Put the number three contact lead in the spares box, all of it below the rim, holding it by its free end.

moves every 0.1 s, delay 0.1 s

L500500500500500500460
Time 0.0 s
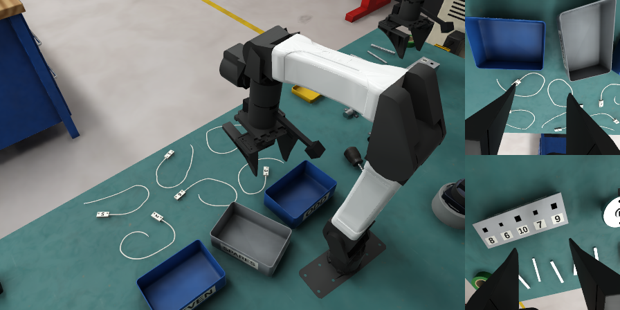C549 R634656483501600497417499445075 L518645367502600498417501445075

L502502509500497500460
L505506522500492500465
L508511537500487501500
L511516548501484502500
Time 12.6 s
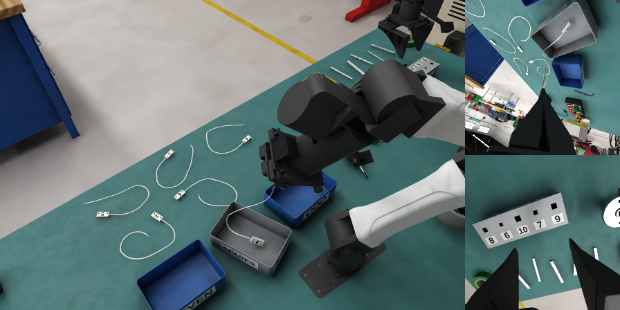C549 R634656483501600497417499445075 L519631341448585511508518402000

L506541496498495488500
L498545499497498487500
L494545500495501487500
L491546501495500486500
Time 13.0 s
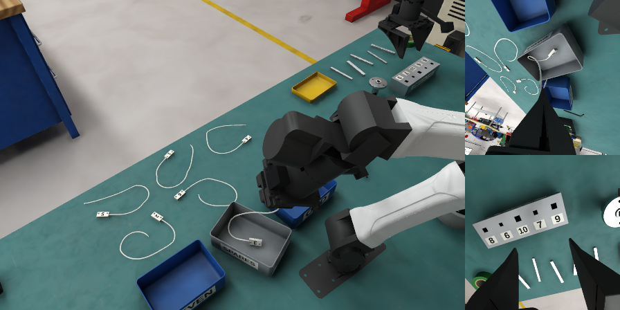C549 R634656483501600497417499445075 L521646341461592508516516402000

L489547500496499485500
L488549498496497485500
L487549496496496485500
L488545496496495486500
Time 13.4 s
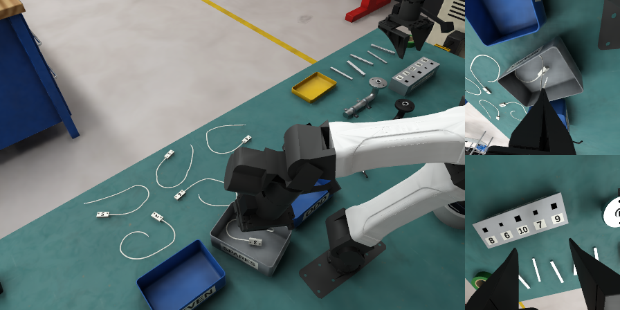C549 R634656483501600497417499445075 L516663342479598505518509402000

L489537495496495489500
L494524496
L498512497497498497500
hold
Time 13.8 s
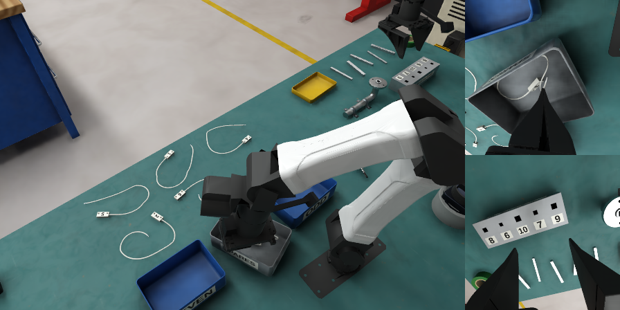C549 R634656483501600497417499445075 L513675341491600504524506403000

hold
hold
hold
hold
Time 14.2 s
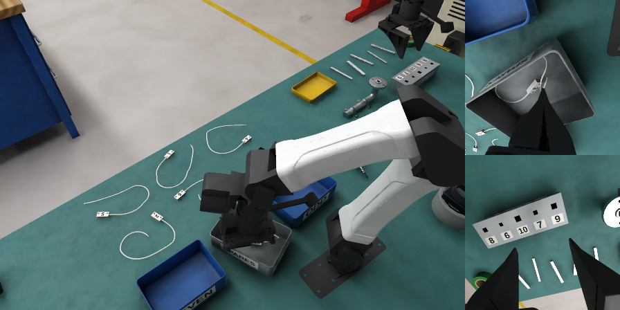C549 R634656483501600497417499445075 L513675341492600504524506403000

L499501496496500500534
hold
hold
L499500499
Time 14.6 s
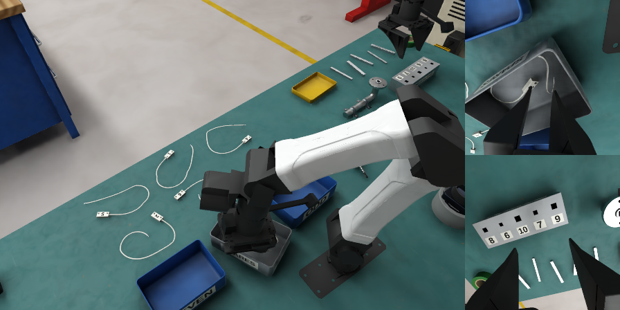C549 R634656483501600497417499445075 L513675341492600501524503403031

hold
hold
hold
hold
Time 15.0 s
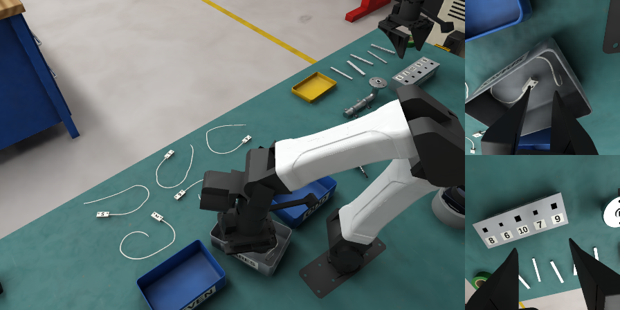C549 R634656483501600497417499445075 L513675341492600501524503403034

L499483499
L500466499
L501448500
L505442501
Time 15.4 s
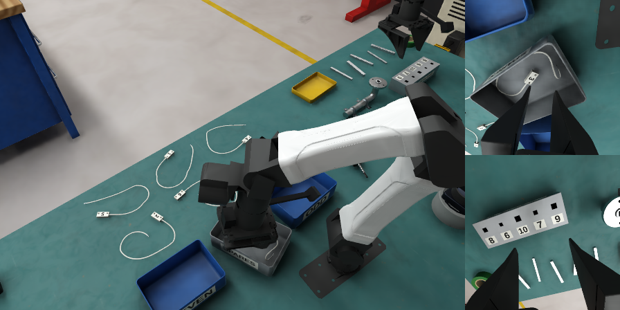C549 R634656483501600497417499445075 L513667341492600501524503403034

L509447501
L510458501
L508475501
hold
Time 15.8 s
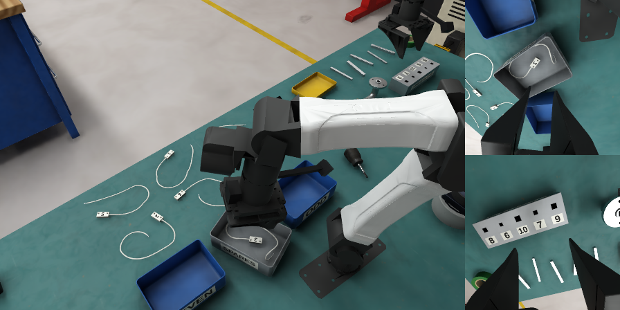C549 R634656483501600497417499445075 L516649342492600501524503403034

L501496500
hold
hold
hold
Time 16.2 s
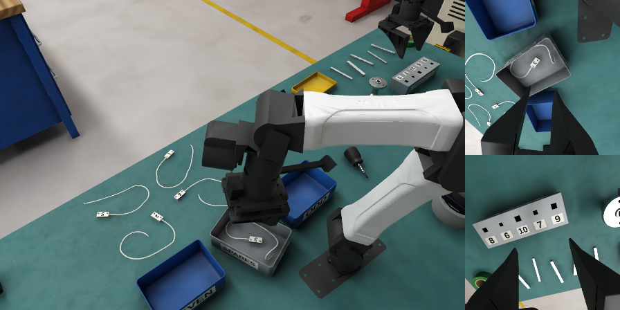C549 R634656483501600497417499445075 L517648342492600501524503403034

hold
hold
hold
hold
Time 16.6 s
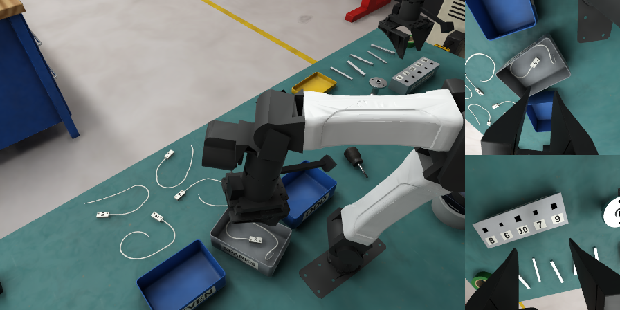C549 R634656483501600497417499445075 L517648342492600501524503403034

hold
hold
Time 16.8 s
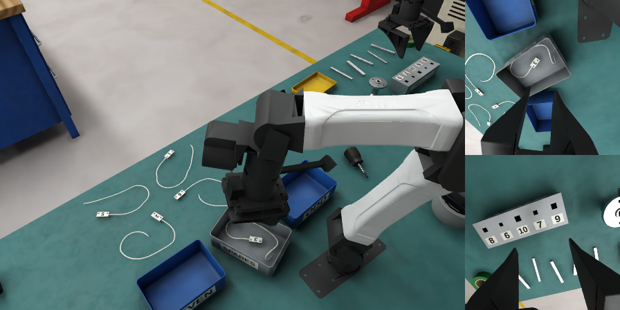C549 R634656483501600497417499445075 L517648342492600501524503403034

hold
hold
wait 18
L500499499500500501500
done
